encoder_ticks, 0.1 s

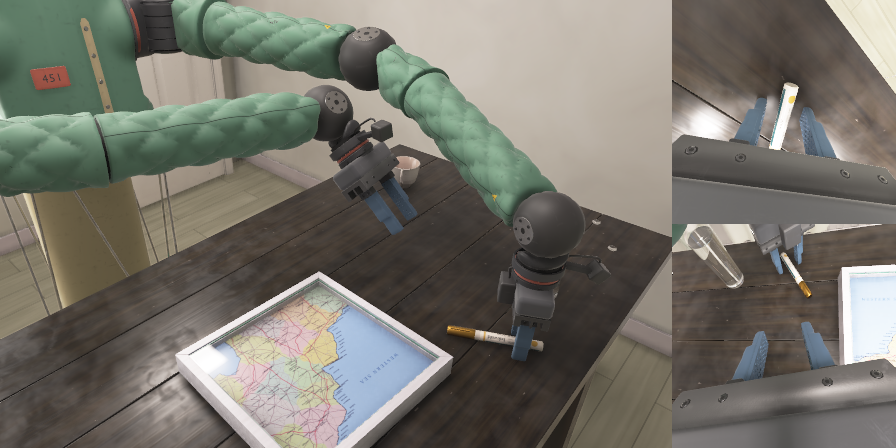R joints 89 5 -93 89 -133 70 -107, 853 289 1043, 65 24 -72, 34 -94 0, 42. L joints 90 25 -108 42 -77 78 -127, 1071 338 912, 0 0 -100, 60 -80 0, 42. Torso joints 684. Camera 1365 -247 1494, -67 52 -53, 62 79 0
3065,2108,993,3061,536,2845,827,42,3077,2330,819,2531,1175,2931,604,42,684

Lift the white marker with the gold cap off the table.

3065,2107,993,3060,536,2845,826,43,3076,2329,820,2528,1176,2933,603,2,684
